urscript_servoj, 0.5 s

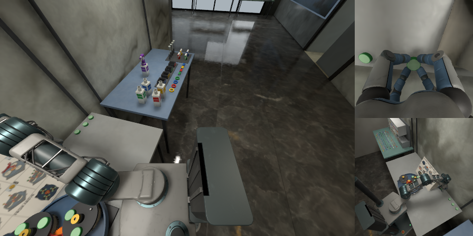R joints -2 27 52 66 0 62 -61, 682 -200 61, 1 0 -100, 80 60 1, 30, tips 0 -25 156, 24 0 157, 0 24 157, -25 0 157. Torso joints 580. Base. Head -90 52. Camera -60 88 745, 0 -62 -79, -100 0 0
servoj([-0.0358, 0.4638, 0.9073, 1.1473, -0.0081, 1.0825, -1.0633])
rq_move(208)
set_thumb([0.000, -0.025, 0.156])
set_index([0.024, 0.000, 0.157])
set_middle([0.000, 0.024, 0.157])
set_ring([-0.025, 0.000, 0.157])
set_torso([0.580])
set_base([0.000, 0.000, 0.0000])
set_head([-1.5687, 0.9060])

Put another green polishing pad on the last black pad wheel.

servoj([-0.1616, 0.7008, 0.4876, 1.6409, 0.0019, 1.0137, -1.0504])
rq_move(231)
set_thumb([0.000, -0.011, 0.150])
set_index([0.002, 0.000, 0.145])
set_middle([0.000, 0.004, 0.146])
set_ring([-0.003, 0.000, 0.145])
set_base([0.000, 0.000, -0.0001])
set_head([-1.5667, 0.9057])
